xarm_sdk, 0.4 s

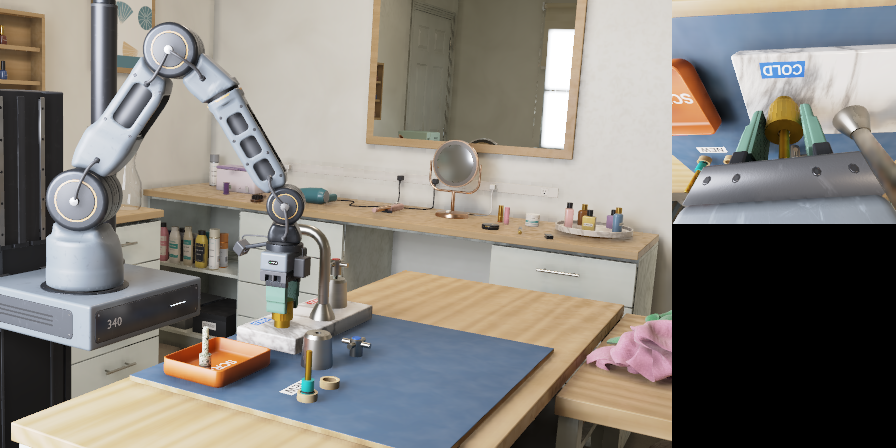R 385 177 86, 0 0 -100, -14 99 0, 39. Base. Camera 1169 -1076 470, -47 87 -15, 87 48 5
arm.set_servo_cartesian([384.6, 177.2, 85.8, -179.9, 0.1, -172.0])
arm.set_gripper_position(355)
base.move(0.0, 0.0, 0.0)

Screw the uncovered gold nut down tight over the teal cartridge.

arm.set_servo_cartesian([385.9, 177.7, 85.8, -179.9, 0.1, -149.0])
arm.set_gripper_position(491)
base.move(0.1, 0.0, 0.0)
